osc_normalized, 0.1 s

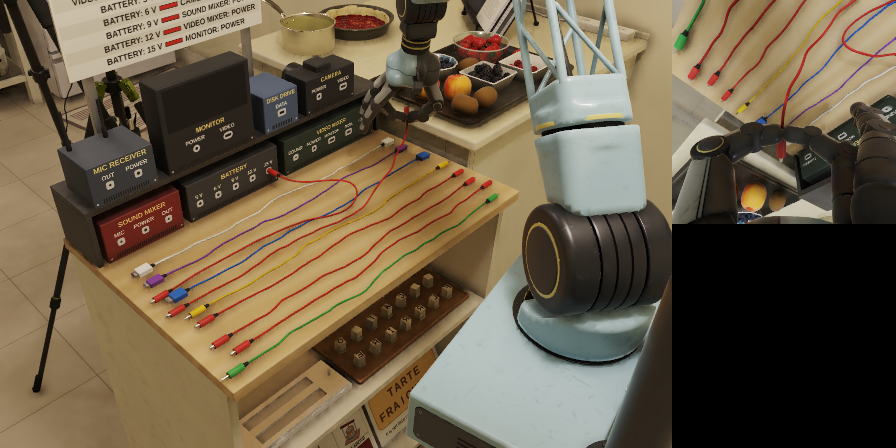R 603 -485 154, 10 -8 -99, 83 56 4, 0, tips 0 -13 158, 30 95 176, 0 8 160, -30 95 176. Camera -56 687 832, 48 -66 -59, -81 -59 0

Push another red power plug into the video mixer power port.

[0.039, 0.039, -0.006, -0.004, -0.001, 0.114, 1.00, 0.000, 0.000, 0.000, 0.000, 0.000, 0.000, 0.000, 0.000, 0.000, 0.000, 0.000, 0.000]
